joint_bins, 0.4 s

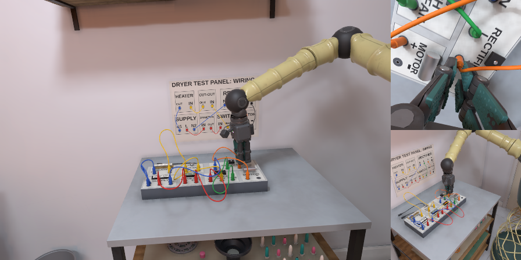R joints 117 40 54 111 -75 -73 7, 679 -177 84, -6 -8 -100, 81 -58 0, 10. Torso joints 531. Camera 176 597 499, 66 -68 -30, -73 -68 -6

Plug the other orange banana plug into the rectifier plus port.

130 128 128 129 129 127 129 58 128
